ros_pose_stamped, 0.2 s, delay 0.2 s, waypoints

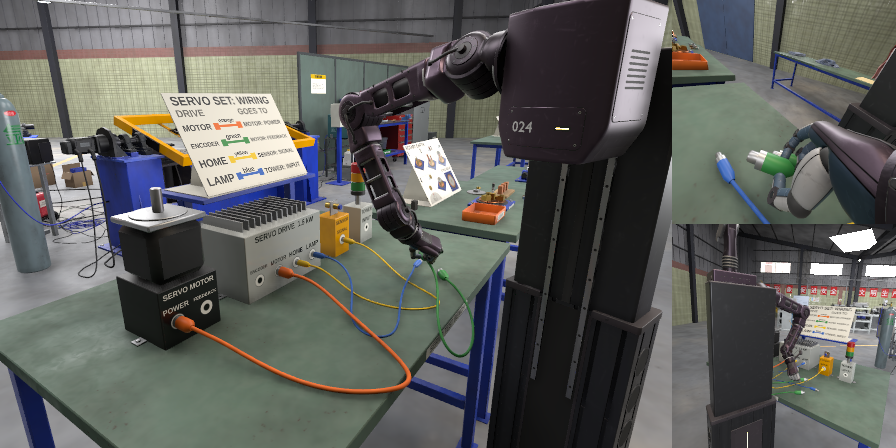R -49 -365 54, -31 -38 -88, -78 63 0, 9, tips 14 24 91, 18 53 92, 5 38 53, -9 35 47, -18 35 43. Base. Camera 754 335 471, -56 -77 -29, -81 59 -1
pose: {position: {x: -0.0489, y: -0.3651, z: 0.0541}, orientation: {x: 0.415, y: -0.875, z: 0.108, w: 0.226}}
gripper: {position: 0.0086}
thumb: {thumb_x: 0.0142, thumb_y: 0.0240, thumb_z: 0.0906}
index: {index_x: 0.0175, index_y: 0.0527, index_z: 0.0918}
middle: {middle_x: 0.0052, middle_y: 0.0376, middle_z: 0.0529}
ring: {ring_x: -0.0088, ring_y: 0.0350, ring_z: 0.0474}
little: {little_x: -0.0183, little_y: 0.0347, little_z: 0.0430}
base: {forward: 0.0000, left: 0.0000, turn_left: 0.000}

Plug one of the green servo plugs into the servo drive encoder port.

pose: {position: {x: -0.0352, y: -0.3678, z: 0.0586}, orientation: {x: 0.415, y: -0.875, z: 0.107, w: 0.226}}
gripper: {position: 0.0000}
thumb: {thumb_x: 0.0172, thumb_y: 0.0390, thumb_z: 0.0826}
index: {index_x: 0.0175, index_y: 0.0377, index_z: 0.0828}
middle: {middle_x: 0.0052, middle_y: 0.0377, middle_z: 0.0529}
ring: {ring_x: -0.0080, ring_y: 0.0344, ring_z: 0.0476}
little: {little_x: -0.0178, little_y: 0.0340, little_z: 0.0437}
base: {forward: 0.0003, left: -0.0004, turn_left: 0.000}
